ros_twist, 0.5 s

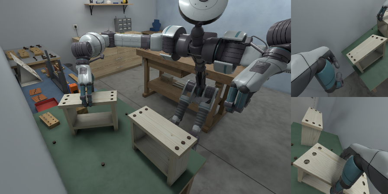R 710 -305 218, 1 -1 -100, 67 74 0, 110, tips 20 -7 153, 30 123 154, 6 123 155. L 564 340 355, 0 0 -100, -97 26 0, 6, tips 24 -39 133, 26 -78 136, 9 -54 93. Base. Camera 1047 360 646, -65 -54 -53, -64 77 0

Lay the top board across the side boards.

right_twist: {linear: {x: 0.000, y: 0.000, z: 0.004}, angular: {x: 0.00, y: 0.00, z: 0.00}}
right_gripper: {position: 0.119}
right_thumb: {thumb_x: 0.002, thumb_y: -0.018, thumb_z: -0.003}
right_index: {index_x: 0.000, index_y: 0.015, index_z: -0.003}
right_middle: {middle_x: 0.000, middle_y: 0.014, middle_z: 0.000}
left_twist: {linear: {x: 0.000, y: 0.000, z: 0.000}, angular: {x: 0.00, y: 0.00, z: 0.00}}
left_gripper: {position: 0.006}
left_thumb: {thumb_x: 0.000, thumb_y: 0.000, thumb_z: 0.000}
left_index: {index_x: 0.000, index_y: 0.000, index_z: 0.000}
left_middle: {middle_x: 0.000, middle_y: 0.000, middle_z: 0.000}
cmd_vel: {linear: {x: 0.000, y: 0.000}, angular: {z: 0.000}}
